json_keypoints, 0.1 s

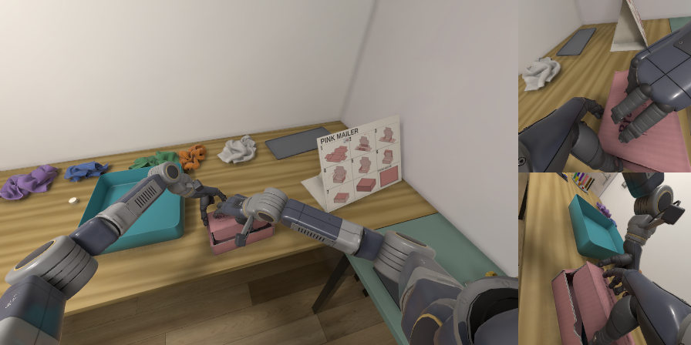R 522 -7 92, 19 -1 -98, 63 77 12, 96, tips 9 -12 123, 34 112 119, 6 101 125, -10 40 66, -21 39 60. L 583 56 67, -39 -14 -91, -69 70 19, 84, tips 15 4 124, 21 -96 125, 6 -93 126, -10 -42 59, -21 -41 54. Base. Head -10 43. Camera 115 -14 697, 71 -13 -69, -18 -98 0
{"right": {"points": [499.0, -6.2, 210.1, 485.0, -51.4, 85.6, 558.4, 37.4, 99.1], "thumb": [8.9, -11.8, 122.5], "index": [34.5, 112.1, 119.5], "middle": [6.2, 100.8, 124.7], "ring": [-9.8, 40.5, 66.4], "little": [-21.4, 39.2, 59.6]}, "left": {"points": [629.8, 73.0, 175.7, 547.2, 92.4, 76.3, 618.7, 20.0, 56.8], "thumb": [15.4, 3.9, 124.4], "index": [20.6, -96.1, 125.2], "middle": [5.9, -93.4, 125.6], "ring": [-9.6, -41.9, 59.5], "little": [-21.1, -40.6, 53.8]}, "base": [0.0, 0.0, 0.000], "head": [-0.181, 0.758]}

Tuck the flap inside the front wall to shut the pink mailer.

{"right": {"points": [497.6, -10.3, 215.6, 488.2, -46.5, 89.7, 562.1, 28.5, 107.9], "thumb": [8.9, -3.8, 124.5], "index": [32.5, 109.1, 122.5], "middle": [6.3, 100.7, 124.7], "ring": [-9.8, 40.6, 66.4], "little": [-21.1, 39.4, 59.1]}, "left": {"points": [625.5, 70.1, 170.3, 547.9, 84.8, 69.5, 608.8, 21.5, 53.0], "thumb": [15.5, -0.7, 125.4], "index": [23.7, -92.8, 126.4], "middle": [6.0, -94.4, 125.6], "ring": [-9.8, -42.1, 59.3], "little": [-21.1, -40.6, 54.8]}, "base": [0.0, -0.2, 0.000], "head": [-0.182, 0.758]}
